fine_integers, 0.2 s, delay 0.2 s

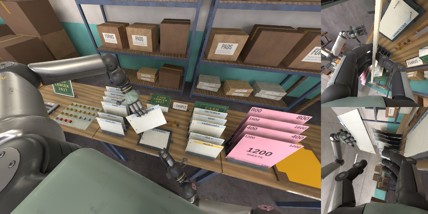R 339 116 143, 44 87 23, 26 13 -96, 35, tips 0 -28 145, 23 26 146, 0 26 147, -23 26 147. L 443 293 326, -11 -54 -83, 81 44 -39, 0, tips 0 9 143, 23 -8 147, 0 -8 147, -23 -8 147. Base. Camera 126 34 819, 60 27 -75, 41 -91 0
33893,11566,14308,-13420,1962,-5415,3537,0,-2753,14496,2303,2558,14628,0,2554,14672,-2303,2580,14669,44283,29328,32556,13514,25167,-8300,0,0,917,14334,2303,-835,14680,0,-840,14670,-2303,-839,14659,0,0,0

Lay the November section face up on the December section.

33406,9206,17439,-12183,-141,-4968,3544,0,-2753,14543,2303,2613,14634,0,2545,14678,-2303,2571,14675,42030,24370,32490,12097,27046,-11504,0,0,-981,13335,2303,725,13918,0,660,13870,-2303,660,13959,-9,-5,0
